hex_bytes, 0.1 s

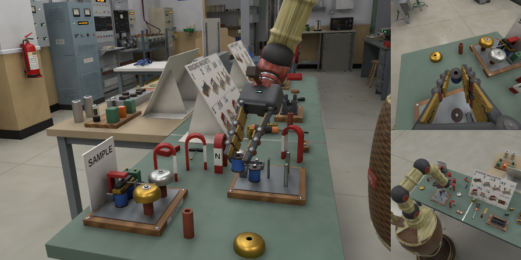R 86 282 701, -42 66 -62, -83 -1 56, 28. Base. Camera 400, -1 31 95, 100 5 0

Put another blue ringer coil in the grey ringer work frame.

7147F46FB8C981176BFFF800800800
